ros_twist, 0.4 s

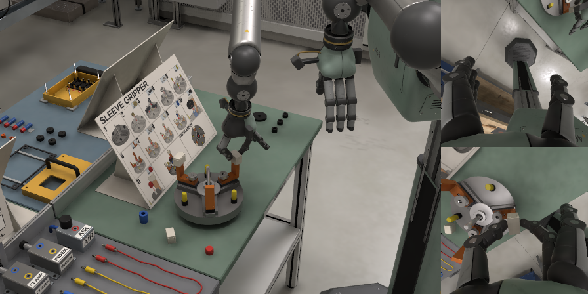R 476 -113 152, 3 -15 -99, -91 -42 3, 18, tips 0 -20 144, 23 82 144, 0 16 146, -23 89 140. L 310 130 440, 0 0 -100, 0 -100 0, 126, tips 0 76 145, 23 -74 147, 0 -74 147, -23 -74 147. Base. Camera 697 1176 1119, -11 -80 -59, -99 14 -1

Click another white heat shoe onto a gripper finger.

right_twist: {linear: {x: 0.001, y: -0.001, z: 0.001}, angular: {x: 0.00, y: 0.00, z: 0.00}}
right_gripper: {position: 0.025}
right_thumb: {thumb_x: 0.000, thumb_y: -0.015, thumb_z: 0.001}
right_index: {index_x: 0.000, index_y: 0.000, index_z: 0.000}
right_middle: {middle_x: 0.000, middle_y: 0.012, middle_z: 0.001}
right_ring: {ring_x: 0.000, ring_y: 0.000, ring_z: 0.000}
left_twist: {linear: {x: 0.000, y: 0.000, z: 0.000}, angular: {x: 0.00, y: 0.00, z: 0.00}}
left_gripper: {position: 0.126}
left_thumb: {thumb_x: 0.000, thumb_y: 0.000, thumb_z: 0.000}
left_index: {index_x: 0.000, index_y: 0.000, index_z: 0.000}
left_middle: {middle_x: 0.000, middle_y: 0.000, middle_z: 0.000}
left_ring: {ring_x: 0.000, ring_y: 0.000, ring_z: 0.000}
cmd_vel: {linear: {x: 0.000, y: 0.000}, angular: {z: 0.000}}
